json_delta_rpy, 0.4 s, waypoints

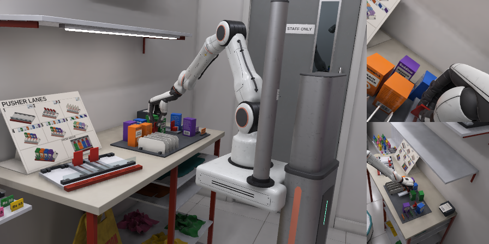R 709 -163 98, 10 2 -99, 98 19 11, 0, tips 21 56 177, 34 77 178, 9 77 178, -14 57 91, -30 56 81. Base. Camera -509 1142 513, 61 -76 -22, -78 -63 5

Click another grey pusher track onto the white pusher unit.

{"arm": {"position": {"x": 0.7, "y": 0.3, "z": 88.8}, "rotation": {"roll": 0.0, "pitch": 0.1, "yaw": 0.0}, "thumb": {"thumb_x": 2.8, "thumb_y": 24.4, "thumb_z": -9.7}, "index": {"index_x": -3.0, "index_y": -12.0, "index_z": -4.0}, "middle": {"middle_x": -1.0, "middle_y": -13.0, "middle_z": -6.0}, "ring": {"ring_x": 0.1, "ring_y": 0.9, "ring_z": -6.1}, "little": {"little_x": 0.1, "little_y": 1.5, "little_z": -5.2}}}
